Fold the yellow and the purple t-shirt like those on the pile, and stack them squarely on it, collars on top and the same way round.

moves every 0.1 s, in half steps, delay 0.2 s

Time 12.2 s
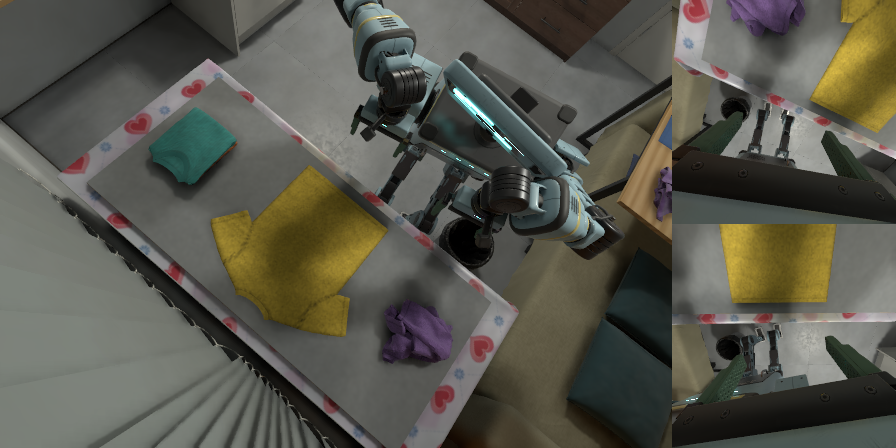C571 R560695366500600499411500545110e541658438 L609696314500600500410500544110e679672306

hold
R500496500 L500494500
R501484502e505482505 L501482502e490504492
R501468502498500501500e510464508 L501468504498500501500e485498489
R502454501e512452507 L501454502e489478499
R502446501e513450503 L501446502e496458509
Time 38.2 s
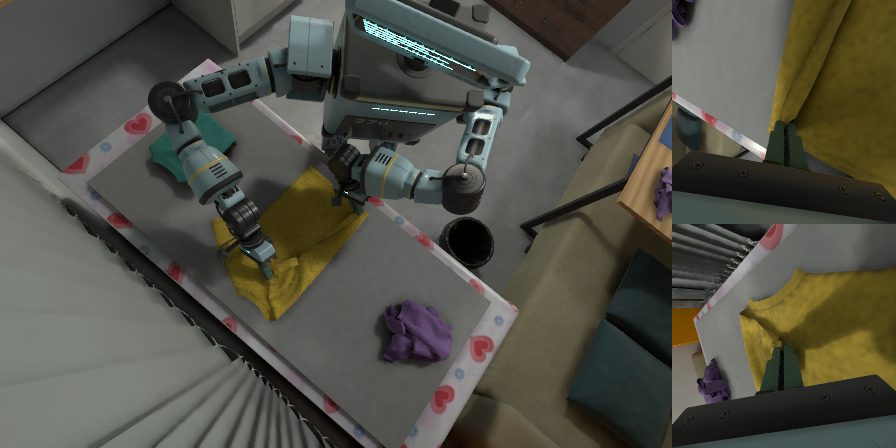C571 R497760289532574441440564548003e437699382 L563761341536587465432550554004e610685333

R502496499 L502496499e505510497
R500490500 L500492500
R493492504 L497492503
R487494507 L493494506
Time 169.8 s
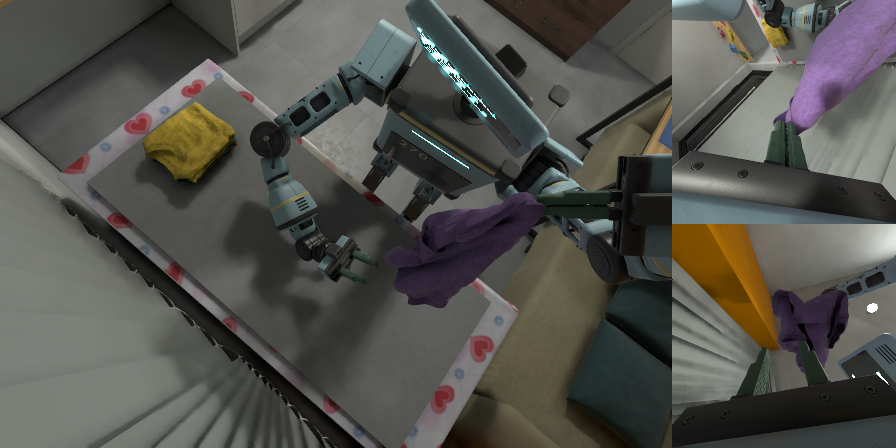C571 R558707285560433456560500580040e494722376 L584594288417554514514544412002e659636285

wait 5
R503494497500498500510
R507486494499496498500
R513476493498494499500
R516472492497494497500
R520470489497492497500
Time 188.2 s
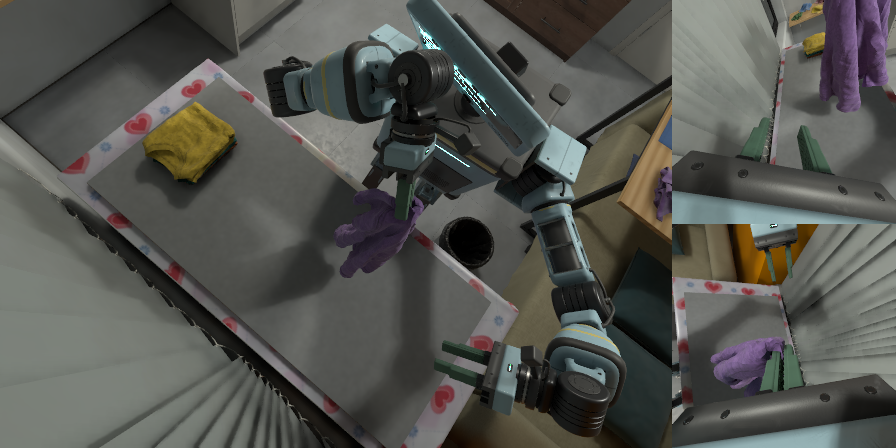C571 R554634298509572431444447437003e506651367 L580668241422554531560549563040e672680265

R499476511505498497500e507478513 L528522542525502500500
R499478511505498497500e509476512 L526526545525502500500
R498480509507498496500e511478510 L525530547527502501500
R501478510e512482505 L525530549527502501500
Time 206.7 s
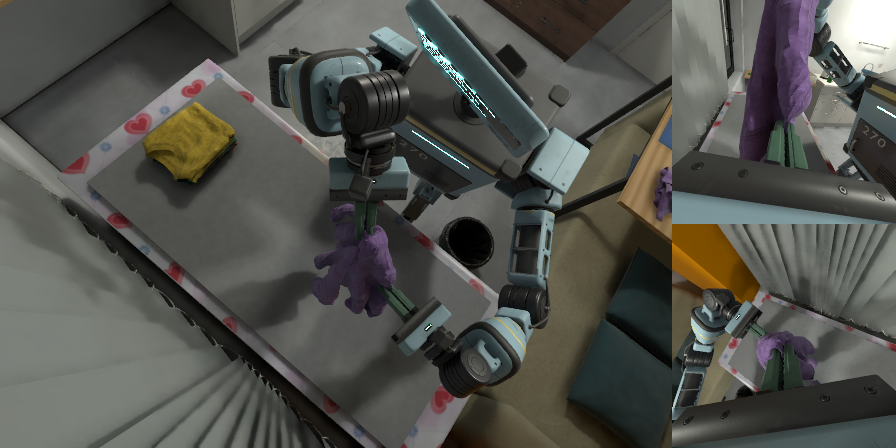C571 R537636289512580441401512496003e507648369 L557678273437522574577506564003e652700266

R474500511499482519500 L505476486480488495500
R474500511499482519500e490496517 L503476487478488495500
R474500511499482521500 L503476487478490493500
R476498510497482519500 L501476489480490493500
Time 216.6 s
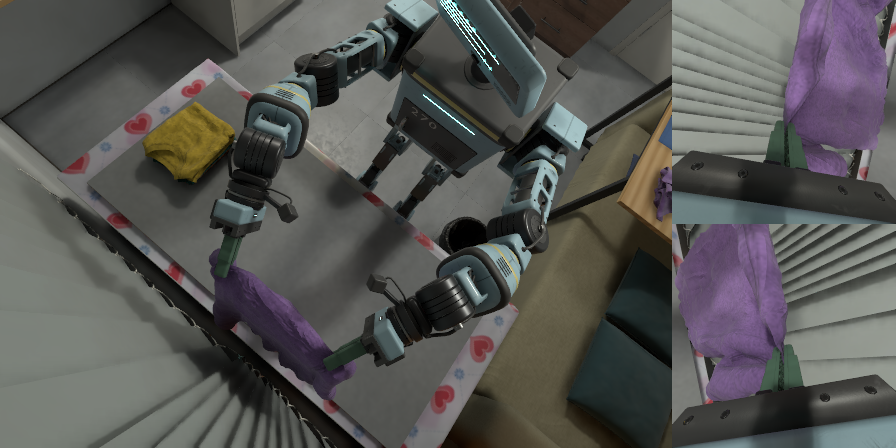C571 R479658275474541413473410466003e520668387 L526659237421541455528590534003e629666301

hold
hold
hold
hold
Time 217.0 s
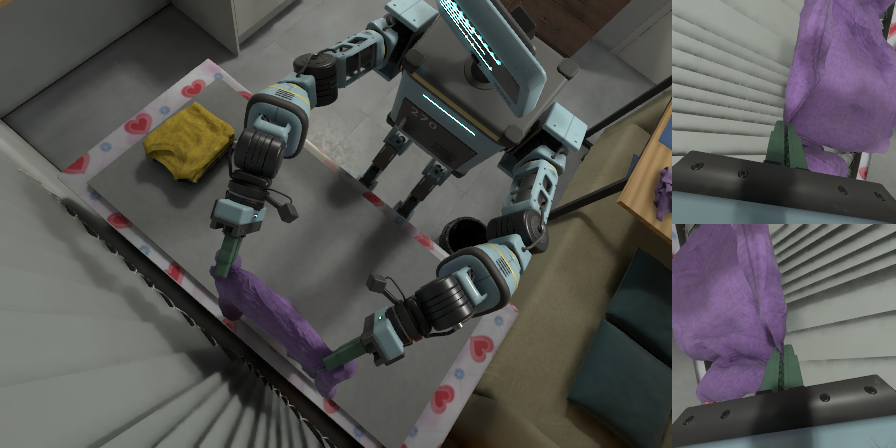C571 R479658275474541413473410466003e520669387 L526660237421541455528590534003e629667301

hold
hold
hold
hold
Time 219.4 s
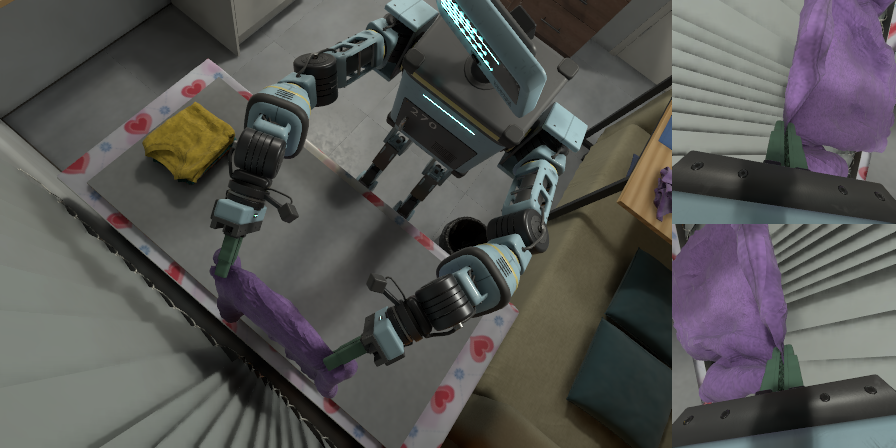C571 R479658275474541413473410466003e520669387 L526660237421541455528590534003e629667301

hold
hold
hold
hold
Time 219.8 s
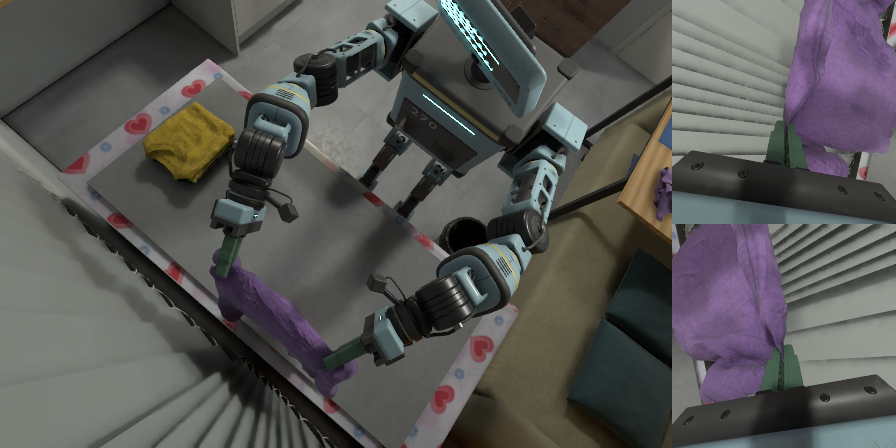C571 R479658275474541413473410466003e520669387 L526660237421541455528590534003e629667301

R501514502501500498500 L500514500
R501530504 L502530501502500499500
R502548506503502497500 L507548502506500498500e527522476
R505554511505500497500 L510552508505500497500
R514554521507500494500 L517554518505500497500
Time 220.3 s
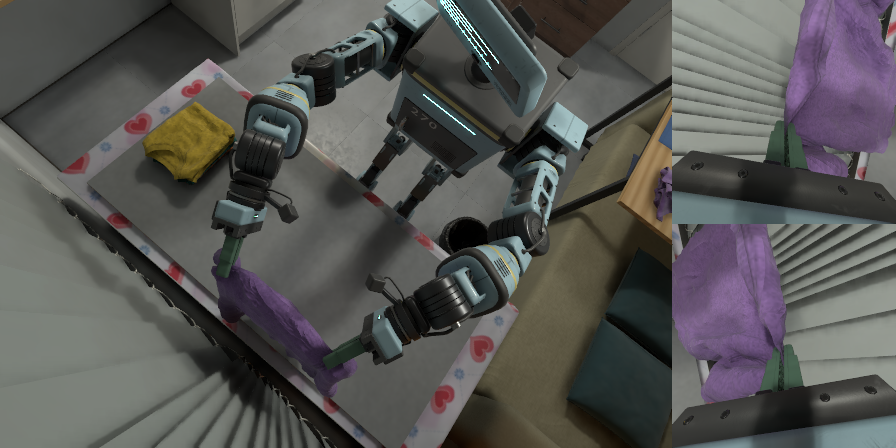C571 R480661275474542413472411465003e518671388 L526663238421542456528590535003e630669299

R523554531507500494500e457534542 L524554529505500495500
R528546538505500497500e455528549 L532546537505500495500
R532544543505500497500e459526550 L535544540507500494500
R531544541505500495500 L533546539507500496500
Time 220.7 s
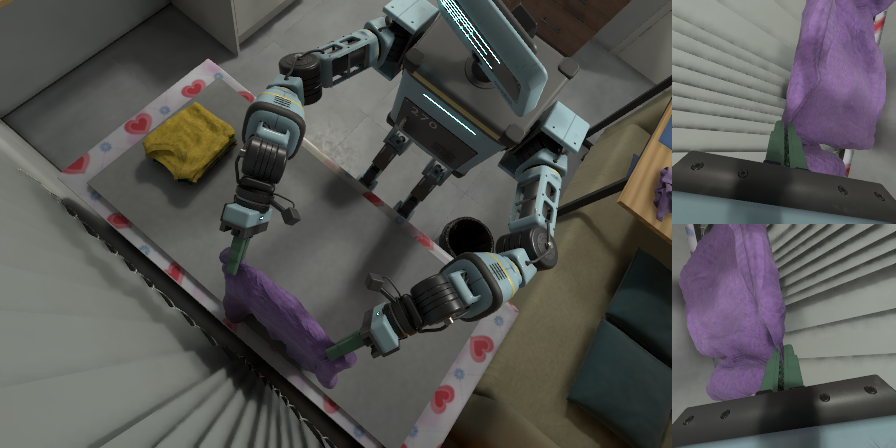C571 R483673279475546415469413462003e510678395 L529674241422546457530587538003e639674293

R531542540505500495500 L531542540505500497500
R531546540507500496500 L530546538505500495500
R531542540507500496500 L532544537507500494500e538510488
R531544540507500494500 L532544537507500494500
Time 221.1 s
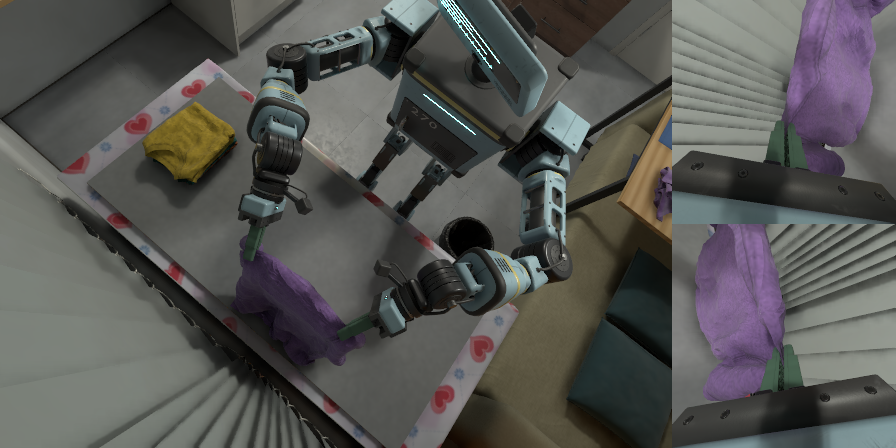C571 R490683288477550417466416459003e503684405 L536684250423550459533585542003e650679288

R530544538505500495500 L530542538505502497500
R530542538505498497500 L530544538505502497500
R528542538505498497500 L530544538507502496500
R529542540505498495500 L530542538507502496500
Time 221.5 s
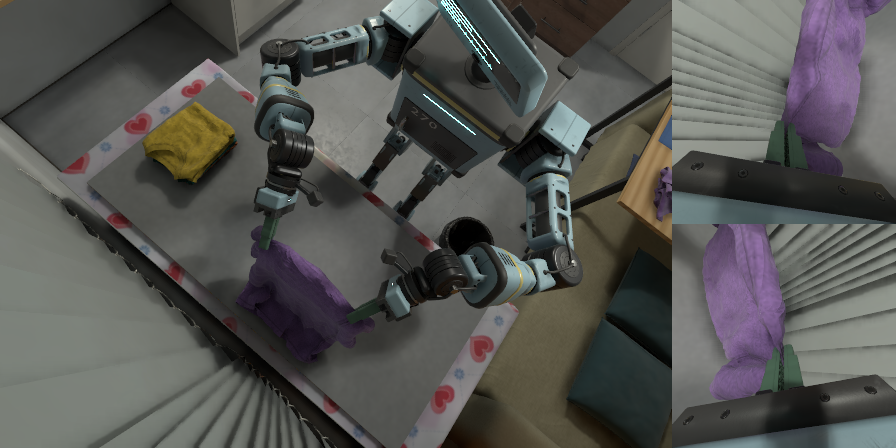C571 R496692296479554419463419455003e499689412 L543693258425554462536582545003e659682286

R531544540505498495500 L530544538505500497500
R530544538505498495500e490514532 L530546538505500497500
R530544538505498495500 L532546537507502496500
R528542538505498495500 L532544537507502496500
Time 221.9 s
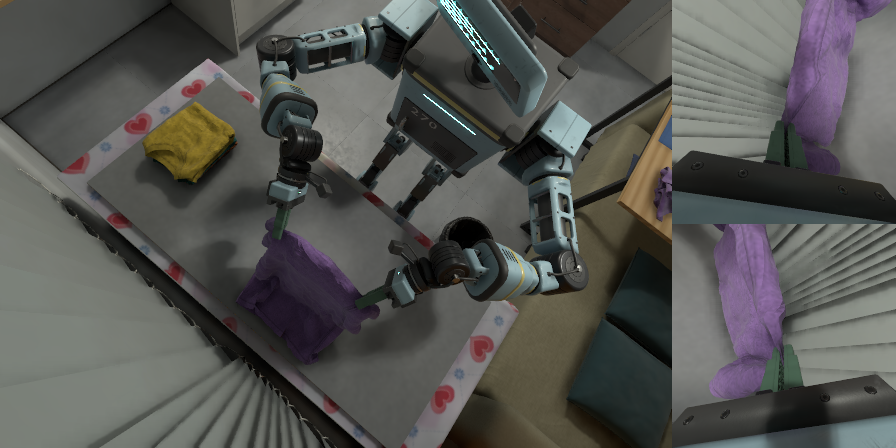C571 R503701304482558420461421452003e496694419 L550702266426557465538579548003e666686284

R531544540505498495500 L530544538505502497500e529510499
R531542540505500495500 L531544540505502497500
R531544540505498495500 L531540540507502496500
R529542540505498495500 L530542538507502496500
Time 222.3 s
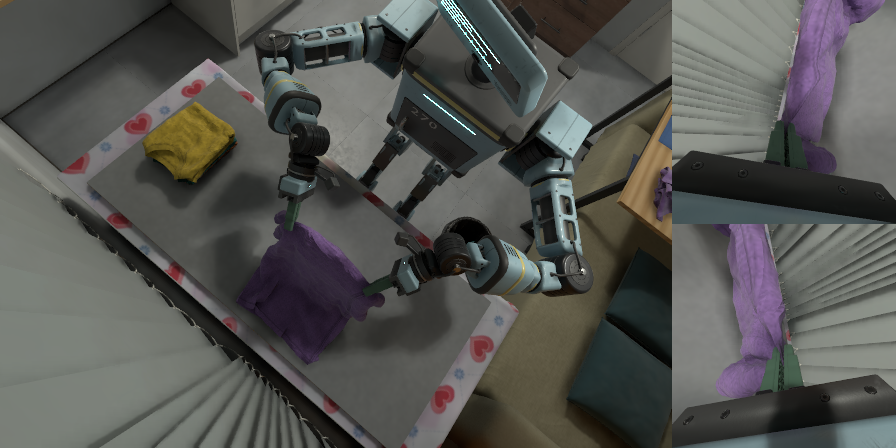C571 R510711312485561422459424449003e494697426 L556712275427560469540576551003e672690284

R531542540504498493500 L530544538507502496500
R531540540505498495500 L531542540505502497500
R531542540505498495500 L533544539507502496500
R531542540505498495500 L532542537507502496500
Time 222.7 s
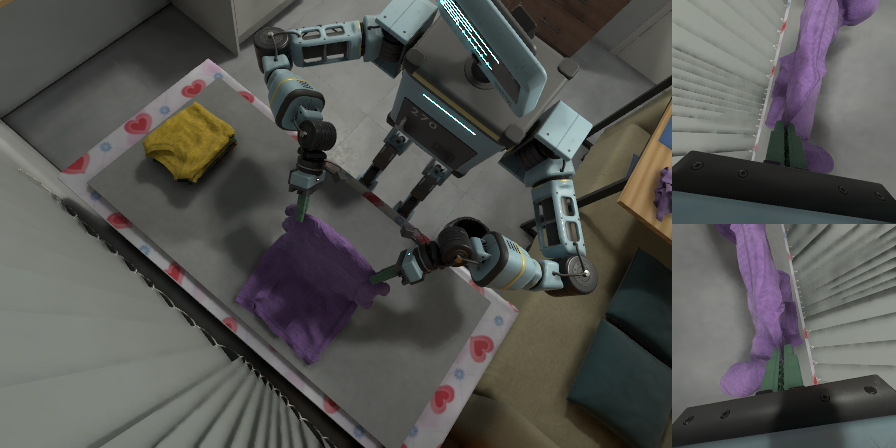C571 R516720321489564424456428446003e493701432 L563721283428563473543572554003e678693284

R531542540505498495500 L533542539507502496500
R531540541507498494500e500508525 L531542540507500496500
R531540541506500492500e500508525 L531542540507500496500
R533540541504498493500 L533542541507502496500
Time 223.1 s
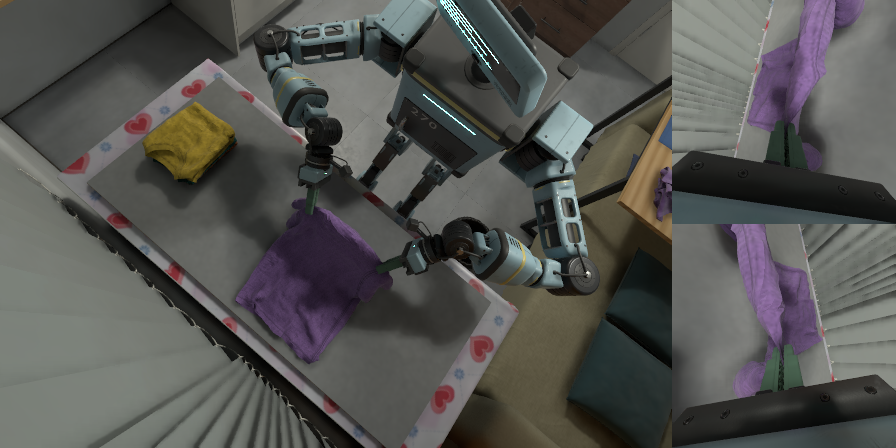C571 R523729329492567426454432443003e493705438 L570730292429566477545568557003e683698285

R533544541506498492500 L533544541507502496500
R531540541506498492500 L531540540509502496500
R531542541506498492500 L533542539509502494500
R531540541506498492500 L533540539509502496500e520508505
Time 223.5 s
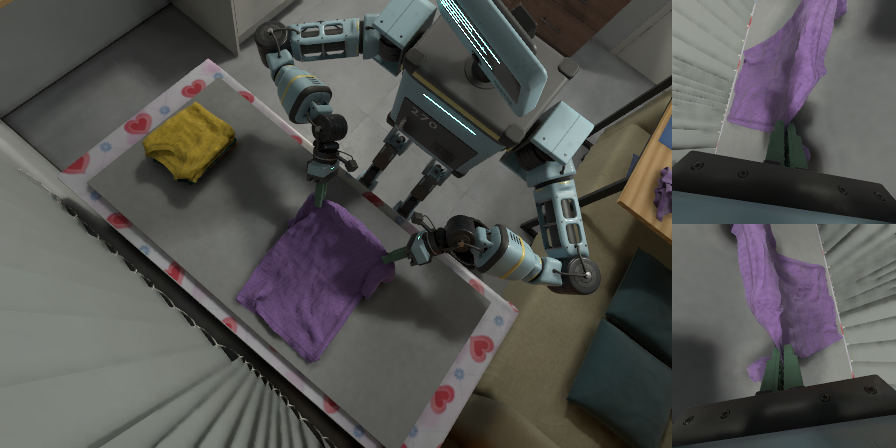C571 R531738338497570428451436440003e493708443 L577739300430569481547564560003e688702286

R533540541506498492500 L533542541509502496500
R531540541508498490500 L533540539511504495500
R531542541508498490500 L533542539513504495500
R531544541510498489500 L533542541513502495500
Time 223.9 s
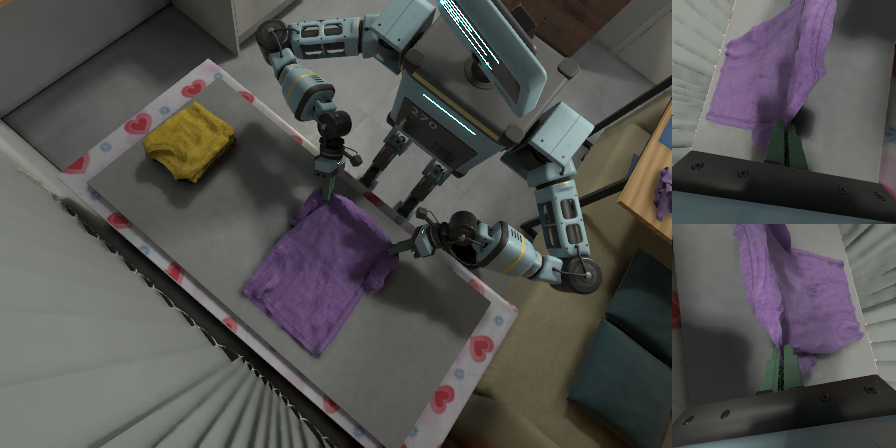C571 R538747347502573432449442437003e494712449 L584748309432573487550558564003e692705287

R533542541510498489500 L531542540513500493500
R527532532510498491500 L525534533510500491500
R519524524509500494500 L519524524509500494500
R509512512 L512514513
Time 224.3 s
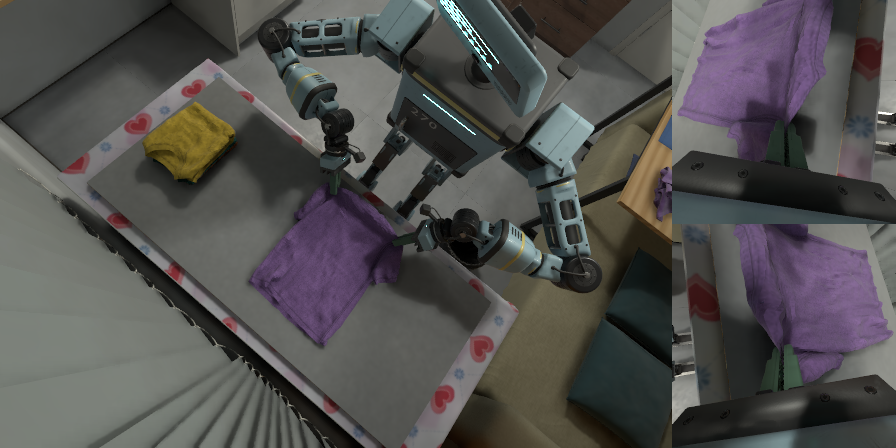C571 R544756355509577436445450433003e495715453 L591757318435576495554550568003e696708289

R503504505
hold
R498500501
hold
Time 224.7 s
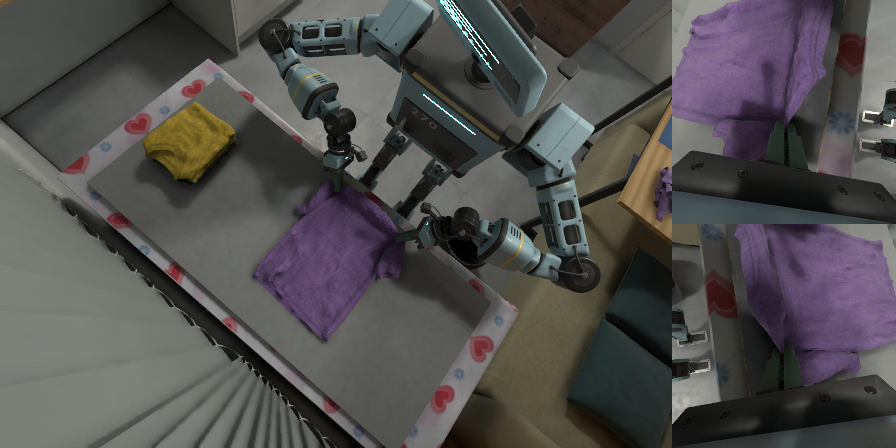C571 R547759359511579439444455431003e496716454 L594761321437578498555546570003e697710290

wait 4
R499500502500498500525 L502498499501502498526
hold
R499500502 L502498499
L502500501499500498500
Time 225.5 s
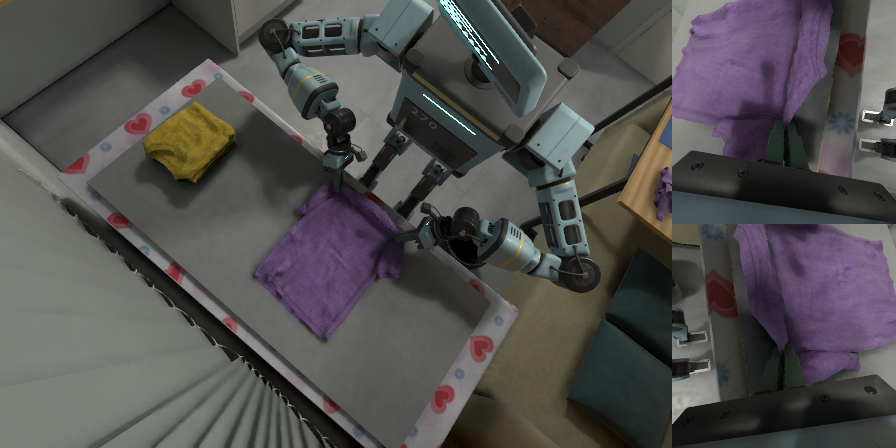C571 R547759359512579439444455431011e496716455 L594760321438578498556546569011e697710290

R501500502 L502500501
R499500502 L502500501
hold
hold
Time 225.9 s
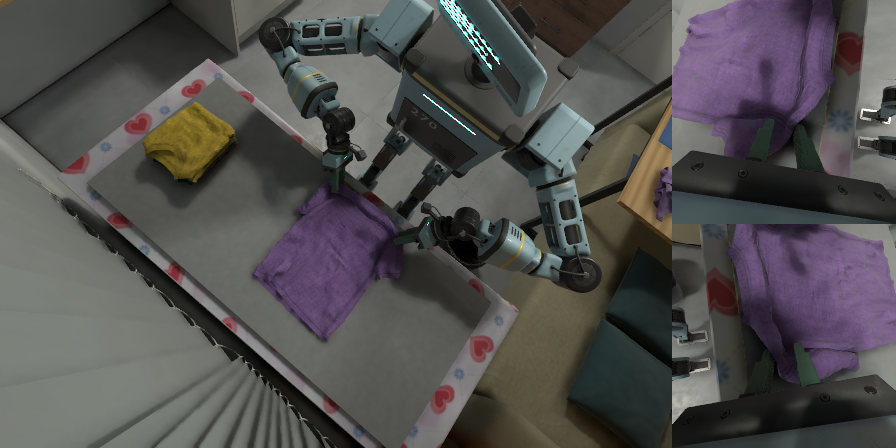C571 R547759359512579439444455430028e496716455 L594760321439579499556545569029e697709290

hold
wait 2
R499490502504500499500 L503490497503498497500
R498478507510502497500e494478491 L507478496504498493500
R496466507514502496500e491468488 L511466495505498488500
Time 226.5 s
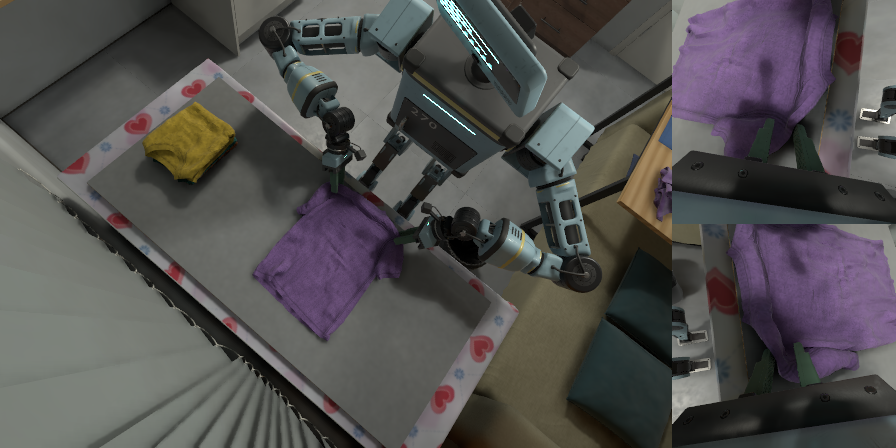C571 R547759360512579440444455430028e496716456 L594760321439579499556545569029e697709290

R492460510517504495500e490468484 L513460495507498486500
R488458509518504497500 L514458490506496482500
R485458506519504501500 L511458487503496481500
R480456501519504503500 L506456482503496481500
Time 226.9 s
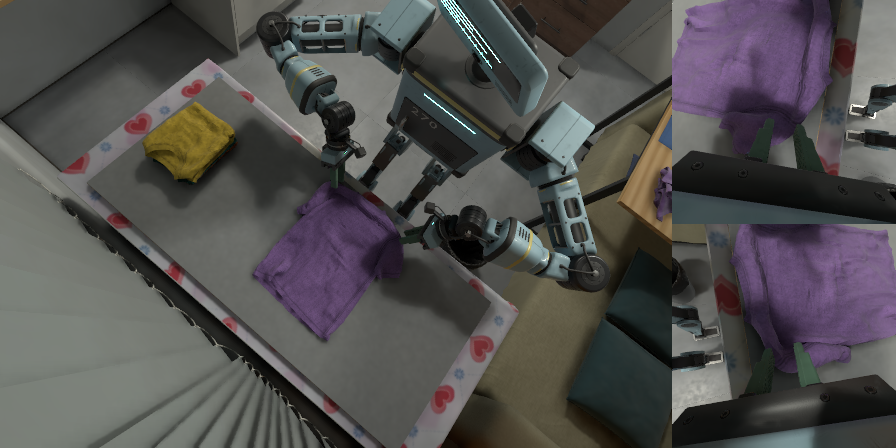C571 R545752361513584448442464427028e494710453 L597753320446584501559536572029e697704289

R477460500521502501500 L505460478503496481500
R476460496519502501500 L502460475503496481500
R473458491519504503500 L499458471503498481500
R470460487519504503500 L496460468501498481500e469466493
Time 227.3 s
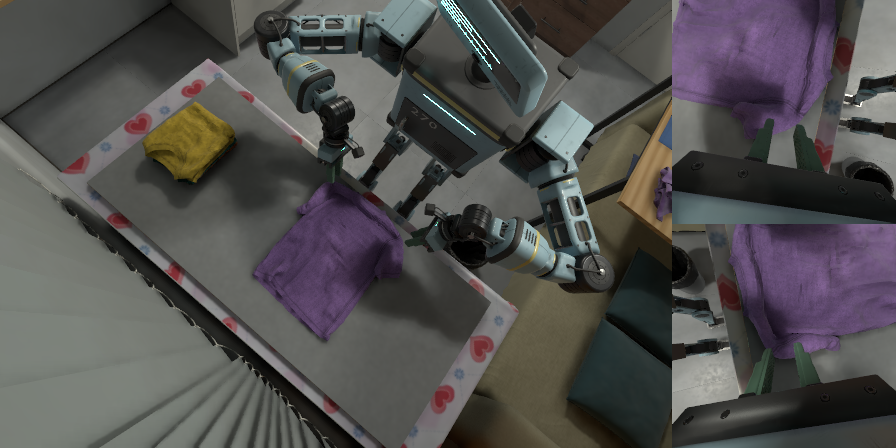C571 R541743362511591460440474424028e493704448 L598744316459591502561526575029e693697287

R467462486519504501500 L493464467501496481500e467466494
R472470487515502500500 L492470471502496485500
R479480491511502501500 L494480479501498489500
R488488495 L497488488
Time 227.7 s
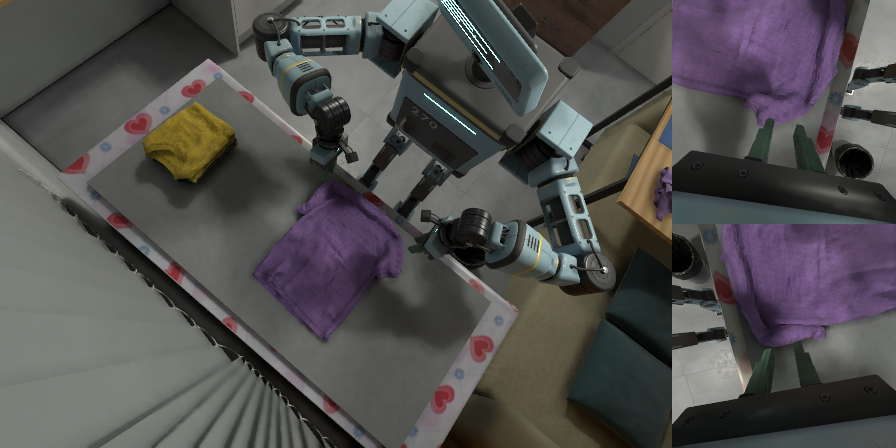C571 R534734359509596473438484423028e492698440 L597735309472596502562516577029e687690285

R498496499502500501500 L499496496499500498500
hold
hold
B501500499
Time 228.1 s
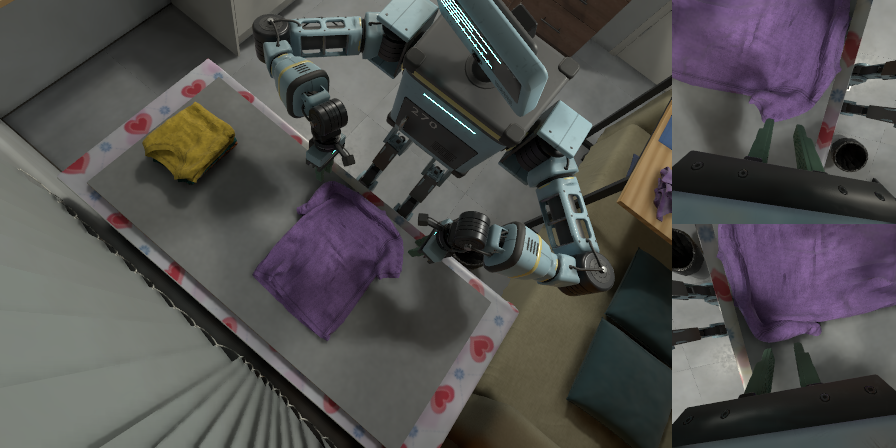C571 R532732358508597477438486423028e492696437 L597733307476597503562514577029e684688285

B508503490
B520507474
B534511457
B545514444
B551515436
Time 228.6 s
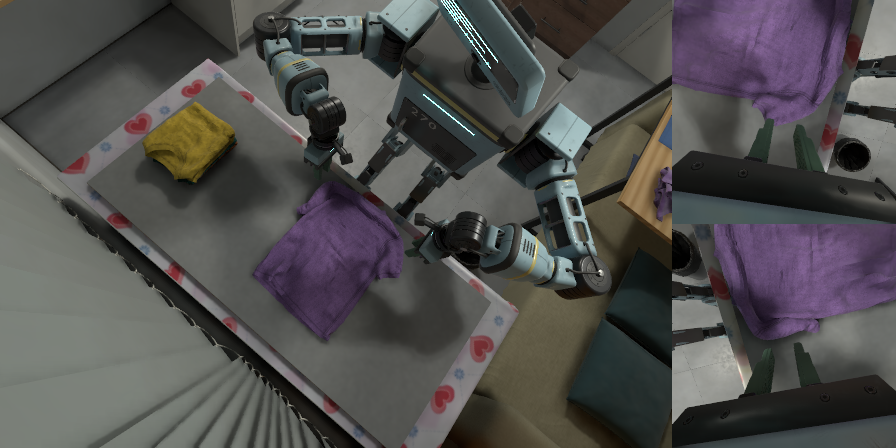C571 R530732359507597476436486425028e492696438 L592732305475597503565514575029e678688279

B550515436
B545513443
B535510456
B521507472
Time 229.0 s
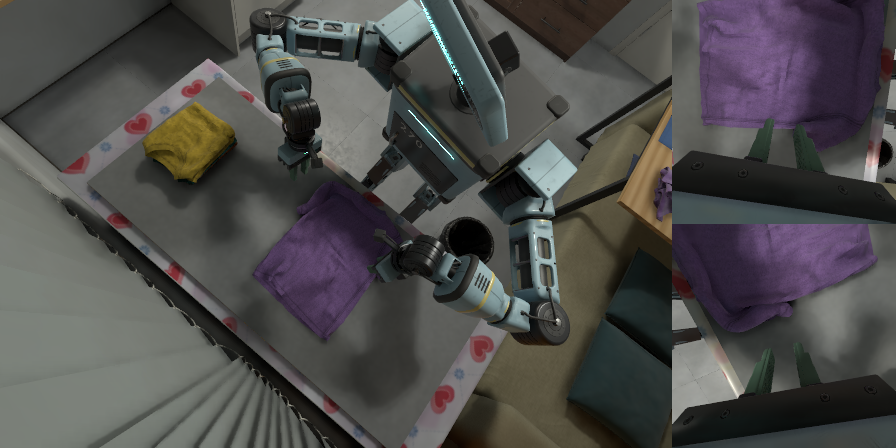C571 R512732357503597476423486437028e490696443 L564733293477597508577514562029e645688254

hold
hold
hold
hold
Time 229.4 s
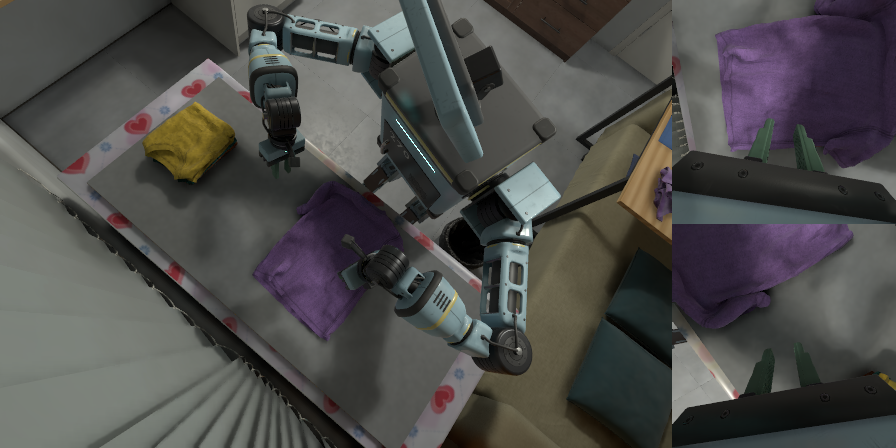C571 R503733358501597476418487445028e489696446 L548734289478597510583513555029e626688243

hold
hold
hold
hold
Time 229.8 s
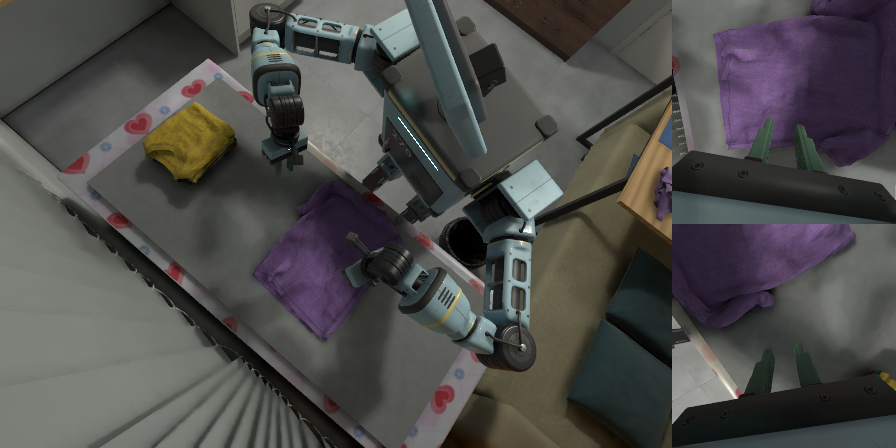C571 R504732359501597475418486444028e489696446 L550733290477597510582514555029e627688243

hold
hold
R502504499501504498497 L492502500500492500504
R504506499501510496500 L482506501501484498500
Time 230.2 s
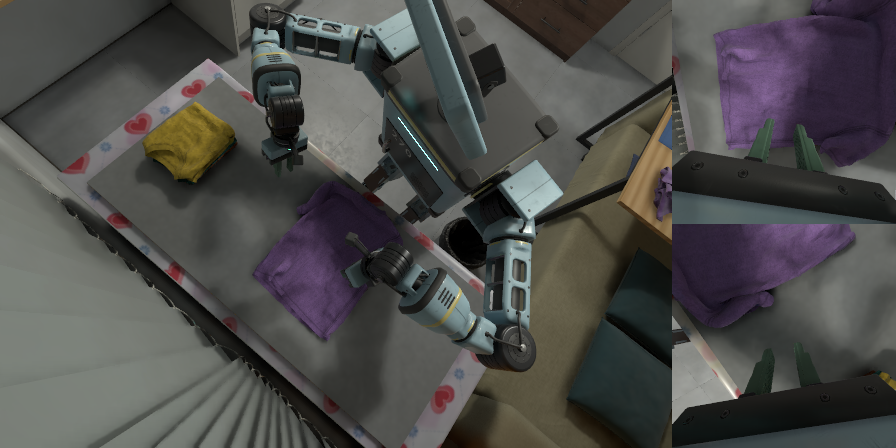C571 R504732359500597475418486444028e489696446 L550733290477597510582514555029e627688243

R506510498503518495500 L471510501501476496500
R508514498504522493500 L463512499501468496500
R510516497504522491500 L459514500501464496500
R510516497504524491500 L459514500501464496500
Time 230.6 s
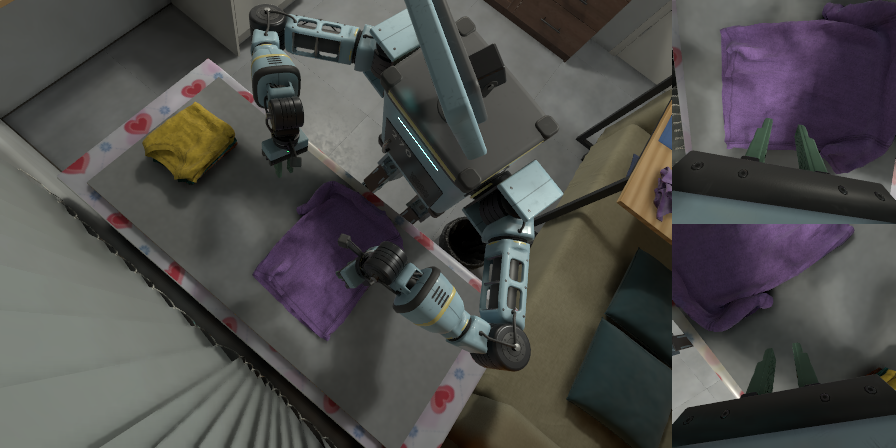C571 R505733358501597476414489451025e489697445 L546734290478597508576512564033e623688244

R510514497504524493500 L459512500501464496500
R510514497504524493500 L459512500501464496500
R508514498504524491500 L459514500501464496500
R508516498504522491500 L459514500501464496500
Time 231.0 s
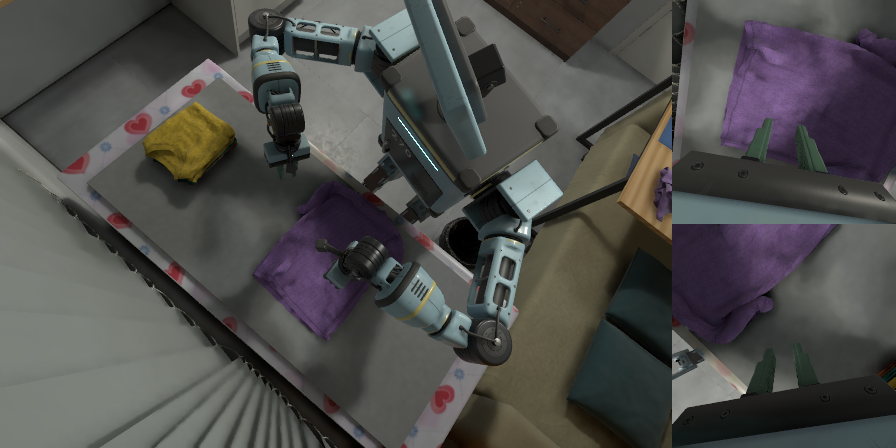C571 R507737358504598479406496466025e489699443 L538737290480598503557509582033e613689247

R510516497504522493500 L461512500501464496500e459496519
R510514497504524493500 L461512500501464498500e462496520
R510514497504524491500 L461512502501464498500
R509514496502522491500 L461514502501466496500
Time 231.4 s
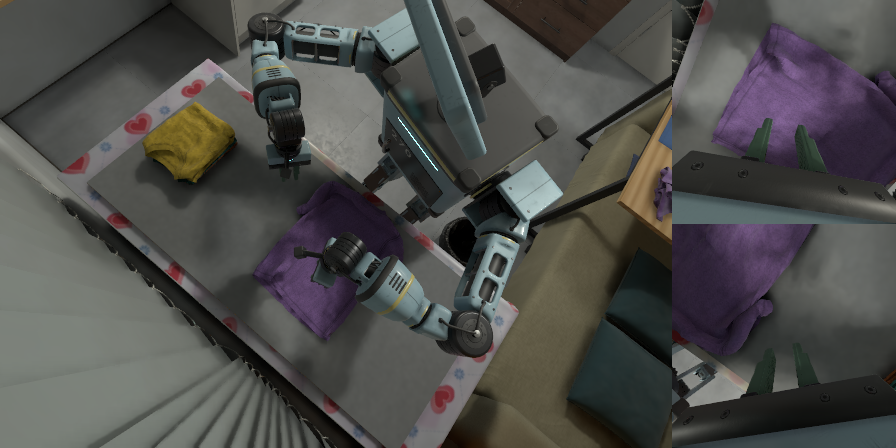C571 R509740357506598481402503483025e489700441 L529740290484599498533507594033e603689251

R508516498504522491500 L459514500501466496500
R508514498504524493500 L459512500501464496500
R510514497504524493500 L461512502503464495500
R510516497504524491500 L461514502503464495500
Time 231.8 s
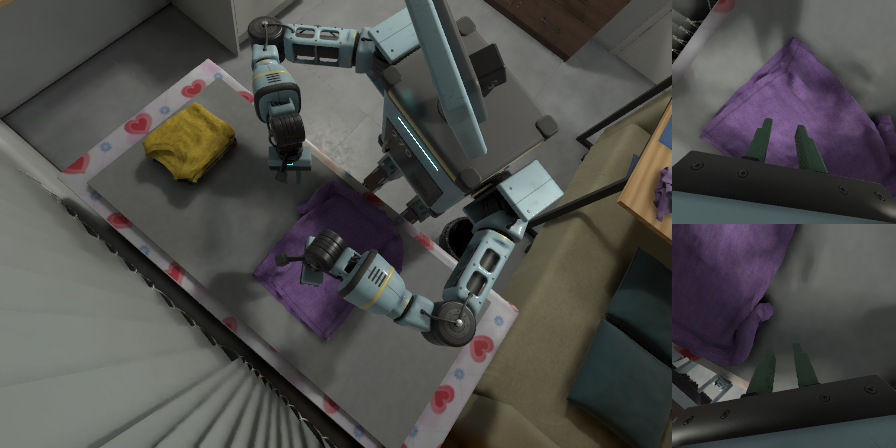C571 R510743357510598482401510501025e489702440 L520743290488599495507506600033e595690256

R509516496504522491500 L461514502501466496500
R509514496504522493500 L459514502501466496500
R509514496502524493500 L459514502501464496500
R510514497502524491500 L461512502501464496500
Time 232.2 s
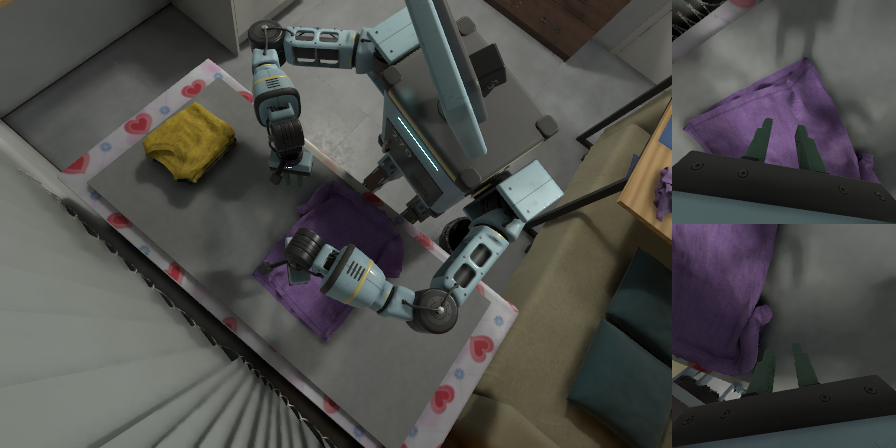C571 R512747356513598484403516518025e489704439 L512746291493600494481505598033e586692263

R510514497504524491500e500502500 L461512502501464496500e463498541
R508514498504524493500 L459512502501464498500
R509514496504522493500 L457512501499464498500
R510514497504522491500 L459514502501464496500
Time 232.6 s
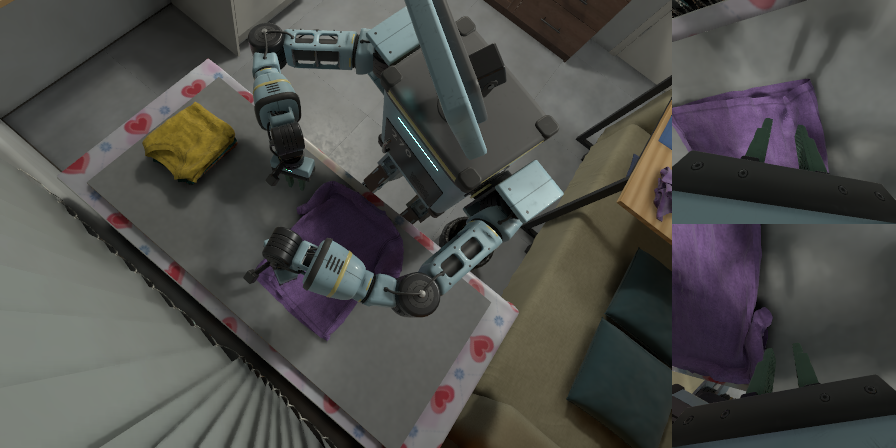C571 R514750355516597483409521536025e489706439 L503749291499600493455505589033e577693272

R510514497504524491500 L459514502501464496500
R507514496504524491500 L461514502501466496500
R507512496502518493500 L468510502501472496500
R506510498501512496500 L478508502499480498500
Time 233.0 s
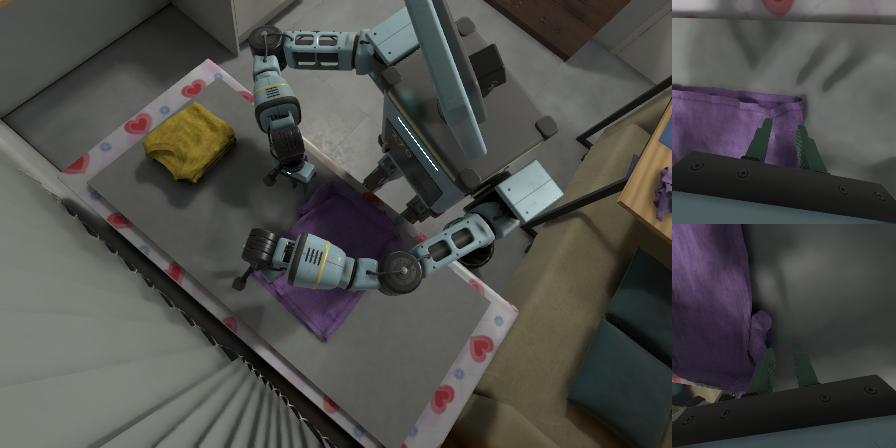C571 R516753355520597483418525552025e490708439 L494752291504600494433507574033e569694285

R502504499501506498500 L489504499498490501500
hold
L499500498
L500500500500500500500
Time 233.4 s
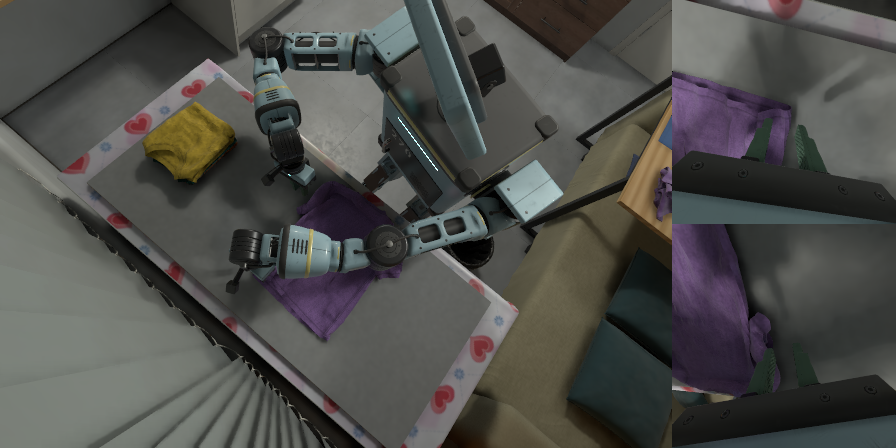C571 R517755354522596483425528560025e490709438 L489753292506600495422508563033e563695298

L500500500
hold
R500506500501500502500 L501502502
R499512498501500504500 L499506504
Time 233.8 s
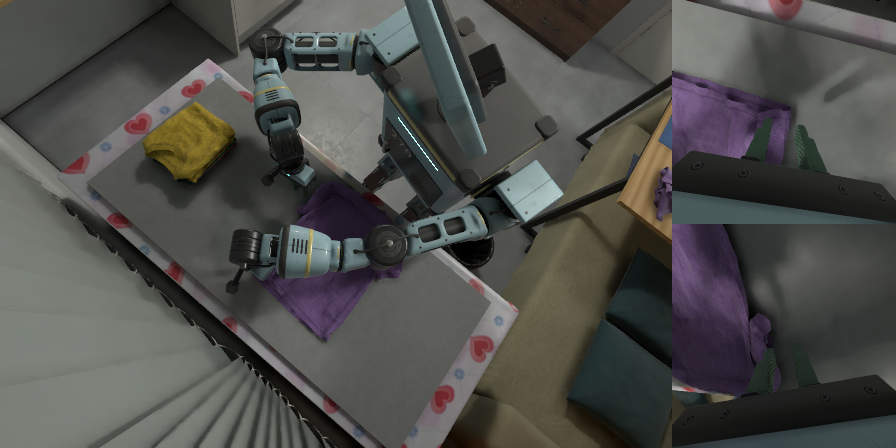C571 R517755354522596483425528560025e490709438 L489753292506600495422508563033e563695298

R501518496503500505500 L500510506502500501500
R502522493504500507500 L500512508
R504518491504500507500 L502514506
R506512492506500507500 L500514506501500502500
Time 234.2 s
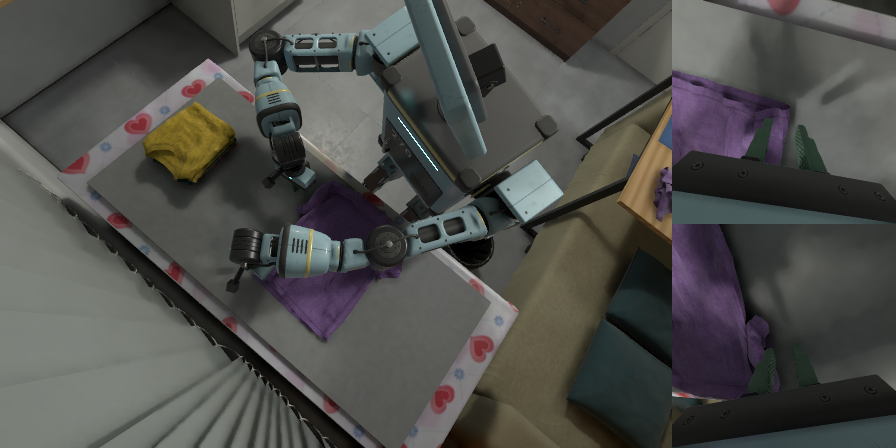C571 R517757353519597485424524561025e490710437 L489755293506600496422507563033e563695297

R508506492506502507500 L499514504
R513504488506500507500 L499514504
R517502485504500507500 L499514502
R517502485504500507500 L499514502
